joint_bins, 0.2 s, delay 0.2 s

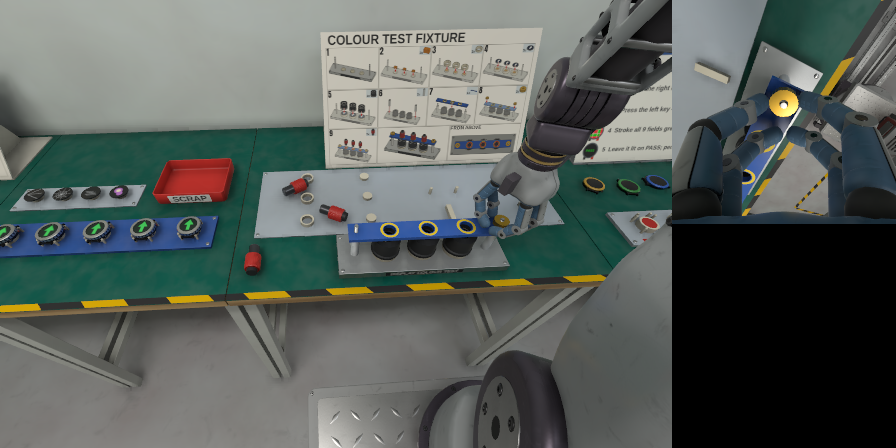R joints 22 15 134 0 31 131, 639 -142 106, 0 0 -100, -89 -45 0, 27, tips 18 -21 147, 18 22 147, -18 10 142, -18 -9 143. Torso joints 384. Base. Head -4 51. Camera 298 185 546, 63 -4 -78, -7 -100 0

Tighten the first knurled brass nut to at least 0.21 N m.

132 128 128 128 128 40 62 128 128 128 128 128 128 128 133 130 128 123 130 128 128 128 128 128 128
